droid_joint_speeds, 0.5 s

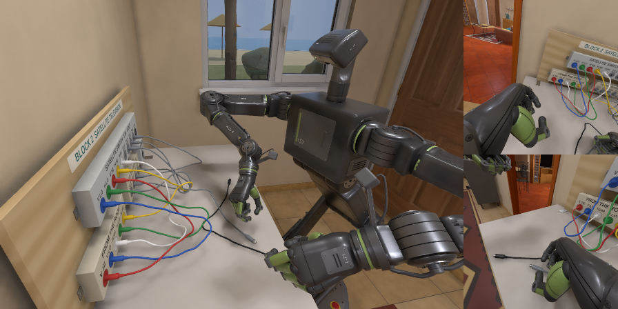R joints 94 25 -111 124 36 -47 115, 373 78 68, -17 47 -87, 95 32 -1, 10, tips 17 29 106, 18 65 108, 6 44 74, -10 40 66, -21 39 59. L joints 90 88 -87 110 117 -37 32, 470 301 212, 7 -76 -64, -100 -10 0, 10, tips 17 -29 106, 17 -65 108, 6 -44 74, -10 -40 66, -22 -39 60. Torso joints 376. Base. Camera 707 537 574, -43 -78 -45, -88 46 3

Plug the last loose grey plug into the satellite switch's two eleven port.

[-0.15, -0.02, -0.06, -0.07, -0.20, 0.01, 0.05, 0.89, 0.000, 0.000, 0.000, 0.000, 0.000, 0.000, 0.000, 0.000, 0.000, 0.000, 0.000, 0.000, 0.000, 0.000, 0.000, 0.00, 0.00, 0.00, 0.00, 0.00, 0.00, 0.00, 0.89, 0.000, 0.000, 0.000, 0.000, 0.000, 0.000, 0.000, 0.000, 0.000, 0.000, 0.000, 0.000, 0.000, 0.000, 0.000, 0.000, 0.000, 0.000, 0.000]
